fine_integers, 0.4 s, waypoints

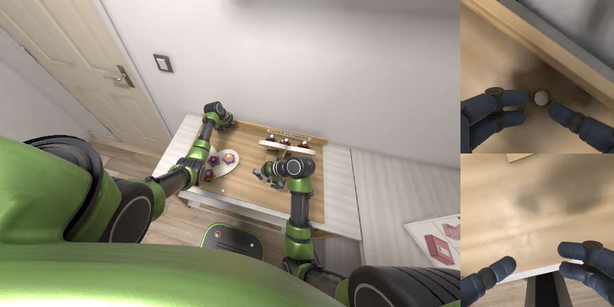R 397 -74 111, 0 0 -100, -17 -99 0, 42, tips 0 -30 130, 12 29 131, -12 29 131. L 715 239 31, 18 18 -97, 51 -86 -6, 20, tips 0 19 130, 12 -18 131, -12 -18 131. Base. Camera 99 19 811, 49 14 -86, 28 -96 0
39739,-7352,11111,31293,-2703,-35,4176,0,-2994,12979,1152,2856,13094,-1151,2928,13098,71474,23895,3064,-28965,-7762,-3297,2008,0,1935,12977,1152,-1781,13070,-1151,-1784,13072,0,0,0

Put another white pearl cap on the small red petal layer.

39765,-7341,11092,31290,-2702,-37,4146,0,-3000,12972,1151,2810,13112,-1151,2937,13089,72222,23823,1222,-28970,-7769,-3306,1992,0,1957,12987,1152,-1798,13082,-1151,-1739,13006,13,14,3
